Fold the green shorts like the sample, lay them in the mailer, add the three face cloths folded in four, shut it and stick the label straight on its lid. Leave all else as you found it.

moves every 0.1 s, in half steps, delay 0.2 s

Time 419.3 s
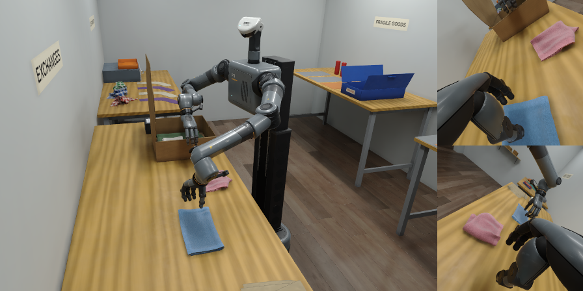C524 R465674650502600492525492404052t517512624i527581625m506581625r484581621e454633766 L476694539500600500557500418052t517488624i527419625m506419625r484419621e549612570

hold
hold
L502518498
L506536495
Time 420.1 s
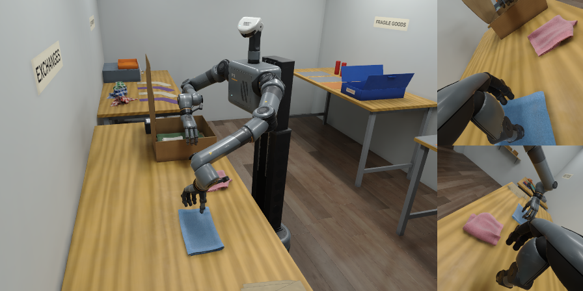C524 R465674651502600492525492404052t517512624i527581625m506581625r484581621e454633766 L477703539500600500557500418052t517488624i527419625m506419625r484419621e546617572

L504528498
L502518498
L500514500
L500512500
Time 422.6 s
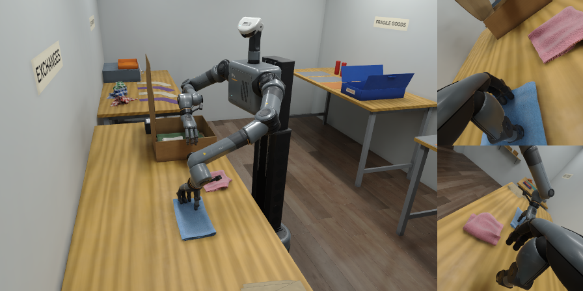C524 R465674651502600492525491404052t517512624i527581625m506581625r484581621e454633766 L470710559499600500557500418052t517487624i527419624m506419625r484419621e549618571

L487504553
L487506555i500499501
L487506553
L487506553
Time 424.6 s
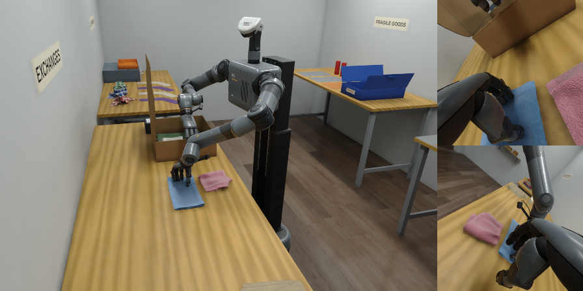C524 R465674651502600492525491404052t517512624i527581625m506581625r484581621e454633766 L457710608499600499557500418052t517488624i527419624m506419625r484419621e542613572

hold
L502504502m500498500
L502486502
L502468500500502498500
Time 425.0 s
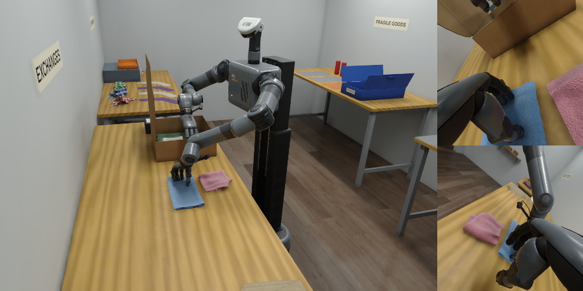C524 R465674651502600492525491404052t517512624i527581625m506581625r484581621e454633766 L457710608499600500557500418052t517488624i527419625m506419625r484419621e542613572

L494458480500510498500
L489456463500518500500i500501500m500501500
L486458453502522500500t500501500m500502500
L486460453502524498500
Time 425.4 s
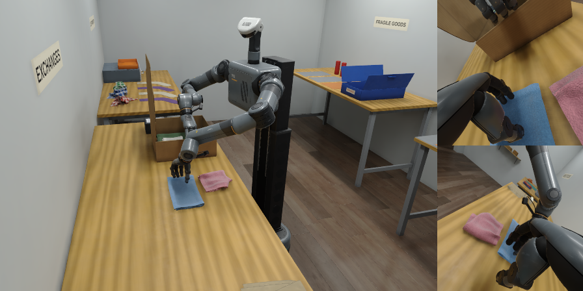C524 R465674651502600492525491404052t517512624i527581625m506581625r484581621e454633766 L456702604499600499551500414053t517487624i527418625m506417625r484419621e543611571

L486460453500524498500
L486460453500522500500
L486460453500522500500
L486464457500520500500e469488509
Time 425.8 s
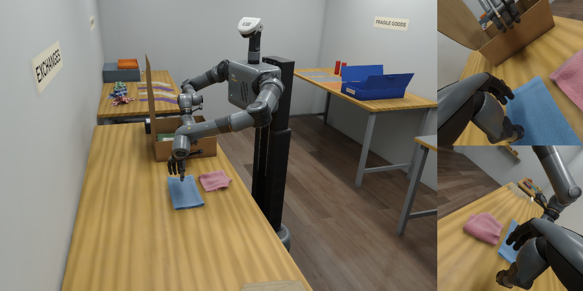C524 R465674651502600492525491404052t517512624i527581625m506581625r484581621e454633766 L453693594500600500535500406052t517488624i527419625m506419625r484419621e539610572

L491478473500512500500e478490506
hold
hold
hold
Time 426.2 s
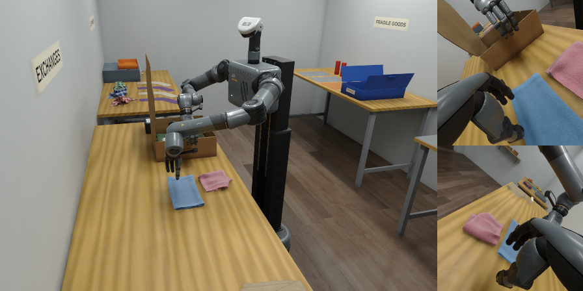C524 R465674651502600492525492404052t517512624i527581625m506581625r484581621e454633766 L451688588500600501525501403052t517488624i527419625m506419625r484419621e535609573

R505506467 L500502496
R510512433502500502500 L499506494
R511514421 L499508492
R511512421502500502500 L499508492
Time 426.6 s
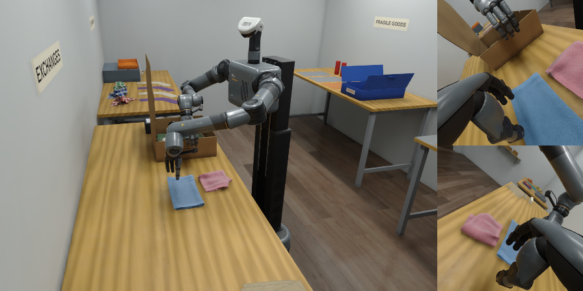C524 R466676644502600492525492404052t517512624i527581625m506581625r484581621e452636758 L450689587500600500525500403052t517488624i527419625m506419625r484419621e535609573

R511512423502500502500 L501506494
R511512425 L502506496
R509512425502500500500 L500506496
R509512423502500500500 L500508496
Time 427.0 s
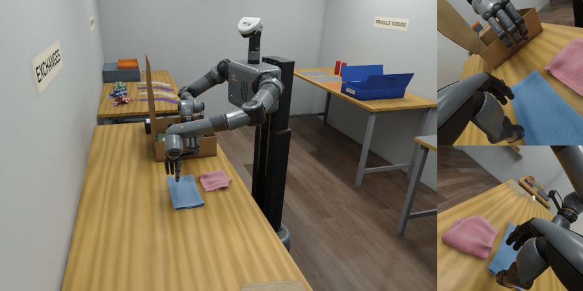C524 R468679626501600495525494403052t517512624i527581625m506581625r484581621e451640740 L451690585500600500526500403052t517488624i527419625m506419625r484419621e535610574

R511514423502500502500 L499508494
R511516425 L501508494
R508528433500500502500 L502512496
R507544441502500502500 L500518500
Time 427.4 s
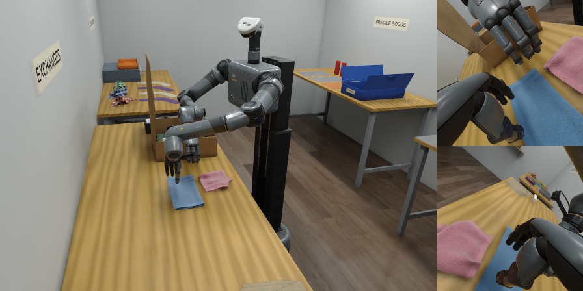C524 R470682609501600497525497403052t517512624i527581625m506581625r484581621e453640722 L450692584500600500526500403052t517488624i527419625m506419625r484419621e534611574

R507552445 L500522500
R507554445500500502500 L500522498
R505552443500500502500 L500522498
R505548447502500502500 L502520500
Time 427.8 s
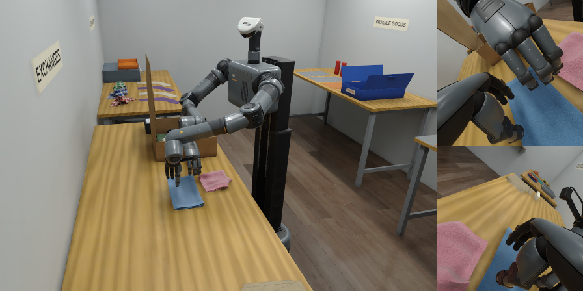C524 R471693596501600499526499403052t517512624i527581625m506581625r484581621e459640708 L450696584500600500525500403052t517488624i527419625m506419625r484419621e533614575

R503530470 L502514502
L500504500
hold
hold
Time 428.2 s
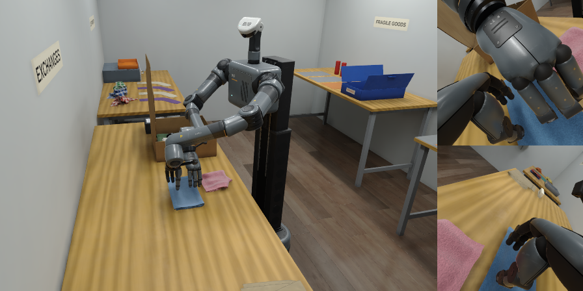C524 R472699589500600501526501403052t517512624i527581625m506581625r484581621e464640700 L451700584500600500525500403052t517488624i527419625m506419625r484419621e532615576

hold
hold
R500518498 L500516498
R500536500 L500534500
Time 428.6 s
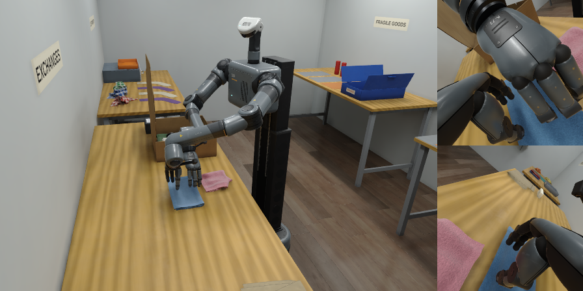C524 R472699589500600500526500403052t517512624i527581625m506581625r484581621e464640700 L451699584500600500525500403052t517488624i527419625m506419625r484419621e532615576

R500542500 L500542502
R500540500 L500540500
R500530500 L500528500
R500518500 L500518500e491502507
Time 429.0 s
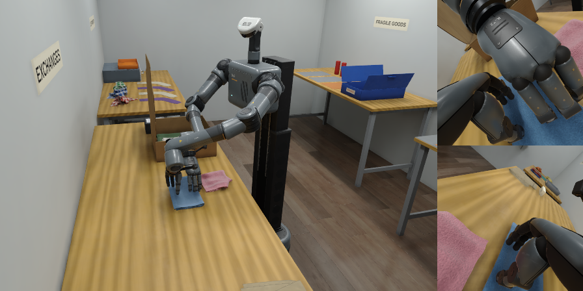C524 R472708589500600500526500403052t517512624i527581625m506581625r484581621e467642699 L450708584500600500525500403052t517488624i527419625m506419625r484419621e530620579

R502512500 L500514500
R500512502 L500512500
R500510502m500501500
R500508500 Lt500499500
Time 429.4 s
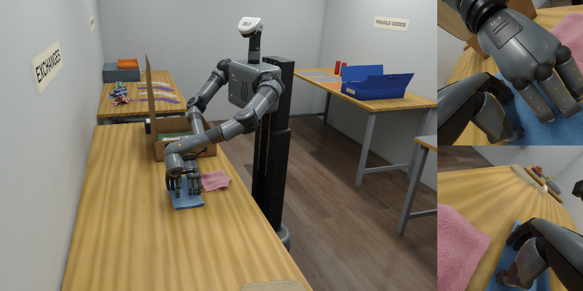C524 R472711589500600500526500403052t516512624i527581625m506581625r484581621e468643698 L450710584500600500525500403052t517488624i527419625m506419624r484419621e528621580

Li500500499m500499500
L500508500
Rt501503500i500497500m500498500r500497500 Lt500497500i500503500m500502500r500503500
Rt501505500i500495500m500495500r500495500 Lt500495500i500505500m500504500r500505500
Rr500495500
Rt500505500i500495500m500495500r500495500 Lt500495500i500505500m500504500r500505500
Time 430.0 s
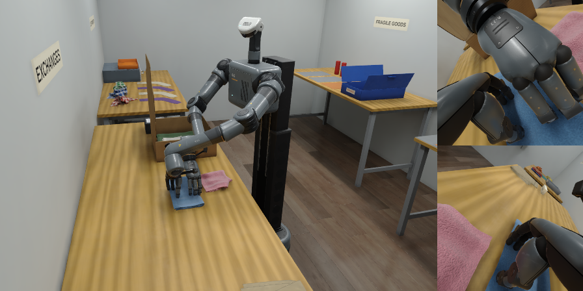C524 R472711589500600500526500403051t516512623i527580625m506580624r484580621e468643698 L450710584499600500525500403051t517488624i527420624m506420624r485421621e528621580

Rt500505500i499495500m500495500r500494500 Lt500495500m500504500r500505500
Ri499495500r501494500 Li500504500m500504500r500505500
Rt501505500i499494500m500496500r501494500 Lt500495500i500504500m500504501r500505500
Rt501505500i499494500m500496501r501494500 Li500504500m500504501r500505500
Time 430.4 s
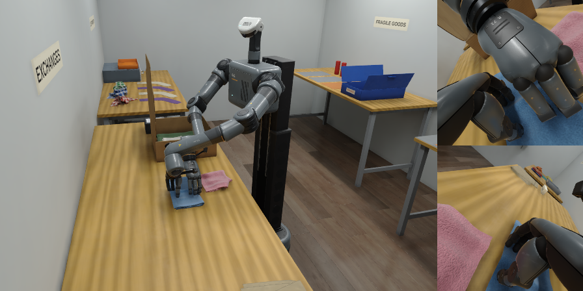C524 R472711589500600500526500403042t516516624i526574625m506574624r485573621e468643698 L450710584499600500525500403043t517484624i526424624m506425624r485427621e528621580

Rt501505500i499494500m500496501r501494500 Lt500495500i500504500m500504500r500505500
Rt501505500i499494500m500496500r501494499 Lt500495500i500504500m500505500r500505500
Rt500506500i499493500m500495500r501494499 Lt500495500i500505500m500505500r500505500
Rt500506500i499493500m500495500r501494500 Lt500495500m500505500r500505500
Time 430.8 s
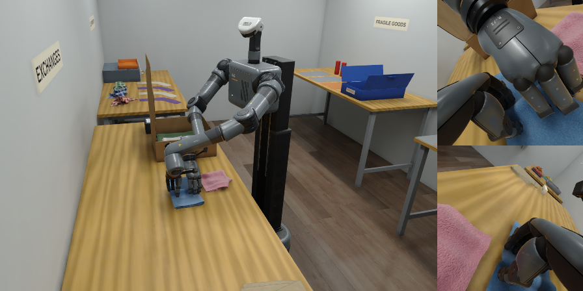C524 R472711589500600500526500403033t516519624i525567625m506569625r486565621e468643698 L450710584499600500525500403035t517480624i526428625m506429624r486433621e528621580

Rt501506500i499493499m500495500 Lt500494500i500505500m500505500r500505500
Rt501507500i499492499m500495500r500495500 Lt500494500i500505500m500505500r500505500
Rt501507499i499493499m500495500r501494500 Lt499494500i500505500m500505500r500505500
Rt501508500i499494500m500495500r501494500 Lt499494499i500505500m500505500r500505500
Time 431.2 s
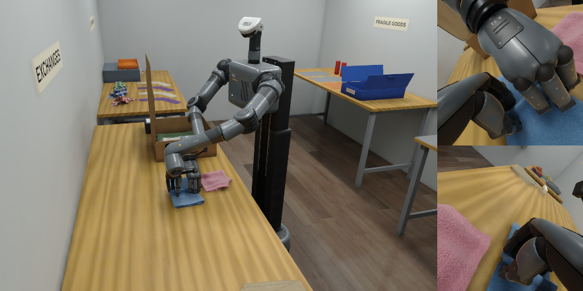C524 R472711589500600500526500403023t516522624i525559625m506564624r486559621e468643698 L450710584499600500525500403026t517476624i525432625m506434624r486439621e528621580

Rt501508500i499494500m500495500r501494499 Lt500493499i499506500m500505500r500505500
Rt501502500i499494500m500495500r501493499 Lt500493500i499506500m500505500r500505500
Ri499493498m500495500 Li499507500m500505500r500505500
Rm500494500 Lt500494500i499508499m500505500r500505500
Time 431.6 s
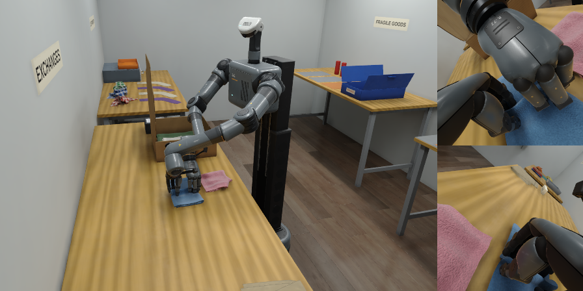C524 R472710589500600500526500403014t515525625i524554626m506558625r487553621e468642698 L450710584499600500525500403016t517471624i525437625m506439625r487445621e528621580

Rm500494500r500497499 Lt499492499i499509499m500506500r500505500
Rm500494499 Lt499497499i499506499m500506499
Rt502507499m500496499 Lt499496499m500502499r500501499
Rt503520495i499493497m500496497 Lt501482495i499512496m500505498
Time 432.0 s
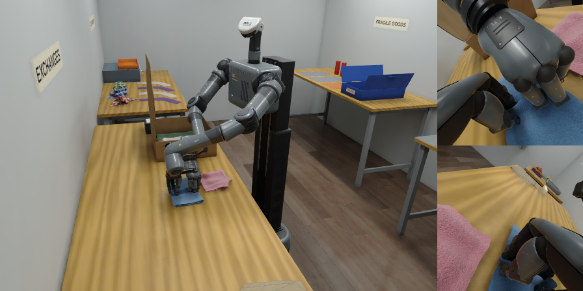C524 R472710589500600500526500403011t515523624i524547624m506553625r487550621e468642698 L451710584499600500525501403009t517468625i524442626m506443626r487451622e528621580

R496510502t505533490i499486494m500493496 Lt503469488i498518492m500509495
Rt506541483i499482490m500490494 Lt504461482i498523489m500512494
Rt506539484m500491495 Lr500501500
R500508500t507538484m500490495
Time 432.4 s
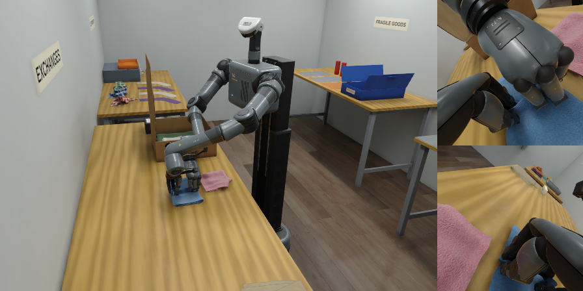C524 R472711589499600500526500403005t515527624i523546623m506551624r487550621e468642698 L451710584500600500525501403005t517466624i524444625m506444625r487451621e528621580

hold
hold
hold
R500488500m500489494 L500486496
R500466500e481488510 L500464496
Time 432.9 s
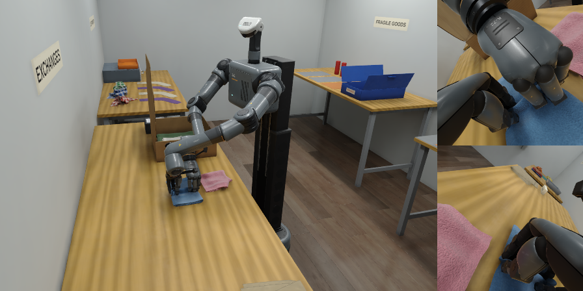C524 R472711589499600500526500403004t514529623i524547624m506551625r487550622e468643698 L451710584500600500525500403004t517465624i524444625m506444625r487451621e528621580

R500452500r500494497 L498452496
R502448502 L500446500r500501500
R504448504 L500444502
R502446504 L498442502
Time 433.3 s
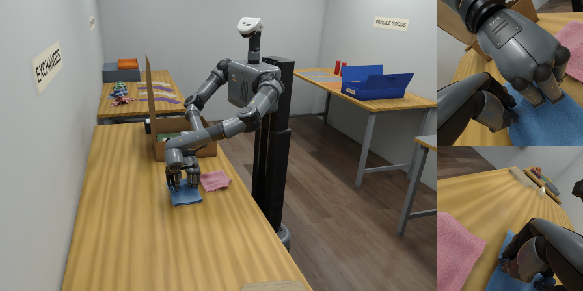C524 R472702589500600500526500403003t514530623i524548624m506552625r487549621e464640700 L451701584500600500526500403004t517465624i524444625m506444625r487451621e532616576

R505438506498502498500 L498434504e513462485
R505428512496502498500 L501424508i498523489
R507422515494500499500 L503418510
R509418515494500497500 L503416512
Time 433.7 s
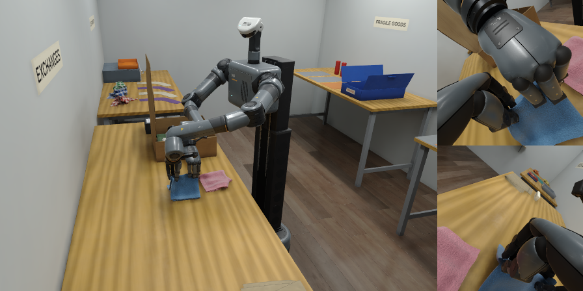C524 R472688590500600498525498403003t514530623i524548624m506552625r487549621e460638703 L451688585500600500526500403004t517465624i524444625m506444625r487451621e536608573

R507420515496500496500 L503416512
R507428513496500498500 L503422510e511458493
R507456507 L500452504e508472495
R504484504e492494503 L498482500
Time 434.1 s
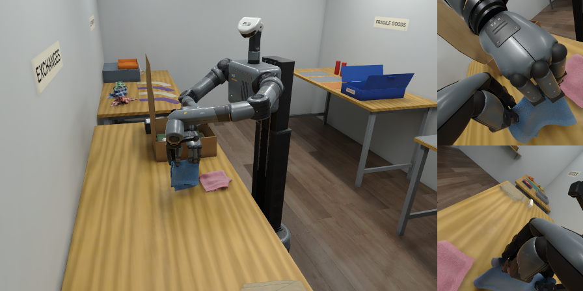C524 R474671593501600493525493403003t514530623i524548624m506552625r487549621e455634707 L452670588500600500526500403004t517465624i524444625m506444625r487451621e540600570

hold
hold
hold
hold
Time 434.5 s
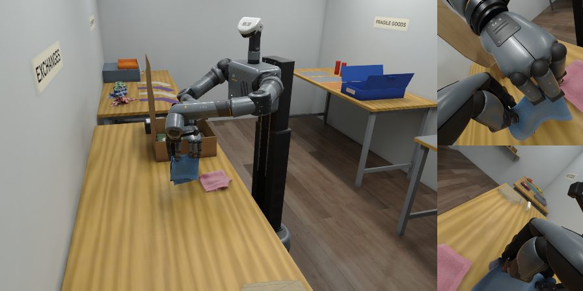C524 R473669593501600493525493403003t514530623i524548624m506552625r487549621e454633707 L452668588500600500526500403004t517465624i524444625m506444625r487451621e540598570

hold
hold
hold
hold
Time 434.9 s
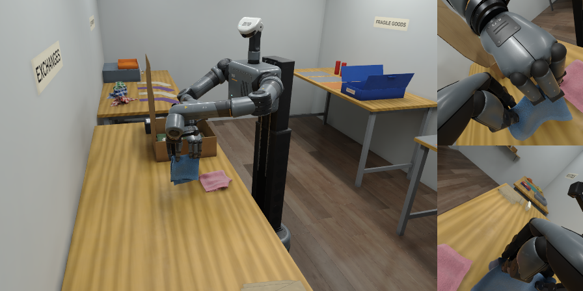C524 R474668593501600493525493403003t514530623i524548624m506552625r487549621e454633707 L452668588500600500526500403004t517465624i524444625m506444625r487451621e540598570

hold
hold
hold
hold
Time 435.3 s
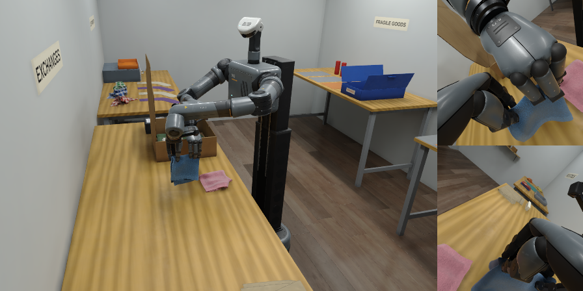C524 R474668593501600493525493403003t514530623i524548624m506552625r487549621e454633707 L452668588500600500526500403004t517465624i524444625m506444625r487451621e540598570

hold
hold
hold
hold
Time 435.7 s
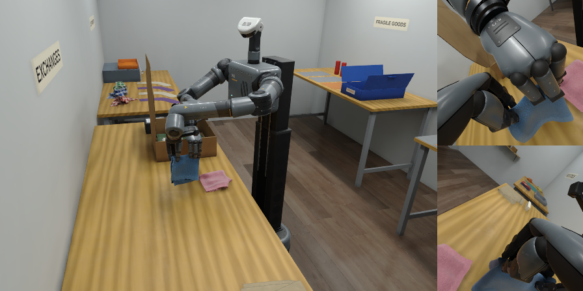C524 R474668593501600493525493403003t514530623i524548624m506552625r487549621e454633707 L452668588500600500526500403004t517465624i524444625m506444625r487451621e540598570

hold
hold
hold
hold
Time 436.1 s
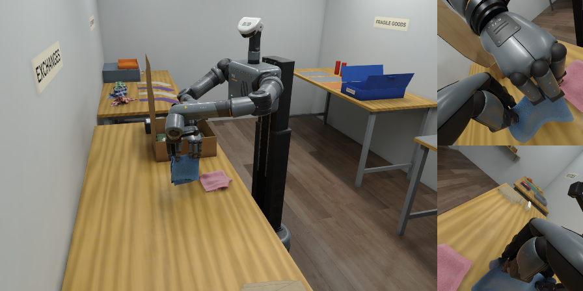C524 R474668593501600493525493403003t514530623i524548624m506552625r487549621e454633707 L452668588500600500526500403004t517465624i524444625m506444625r487451621e540598570

hold
hold
hold
hold
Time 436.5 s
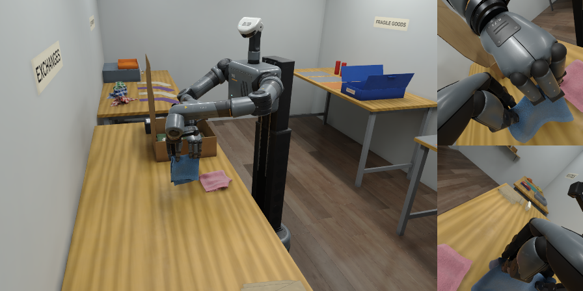C524 R474668593501600493525493403003t514530623i524548624m506552625r487549621e454633707 L452668588500600500526500403004t517465624i524444625m506444625r487451621e540598570

hold
hold
hold
hold
